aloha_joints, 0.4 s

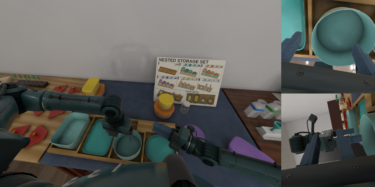R joints 50 45 -98 109 46 23 93, 370 23 163, 26 97 2, 0 2 -100, 31. L joints 64 52 -90 126 66 -82 75, 328 176 93, -1 -1 -100, -1 -100 1, 95. Torso joints 421. Base. Head 15 43. Camera 109 21 594, 71 19 -68, 25 -97 0
[1.125, 0.905, -1.578, 2.192, 1.147, -1.436, 1.307, 0.86, 0.875, 0.791, -1.705, 1.899, 0.806, 0.406, 1.620, 0.28, 0.421, 0.000, 0.000, 0.000, 0.258, 0.752]

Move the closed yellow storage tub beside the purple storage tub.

[1.124, 0.908, -1.578, 2.193, 1.146, -1.434, 1.306, 0.86, 0.875, 0.790, -1.705, 1.900, 0.806, 0.404, 1.619, 0.28, 0.421, -0.012, -0.057, -0.091, 0.258, 0.752]
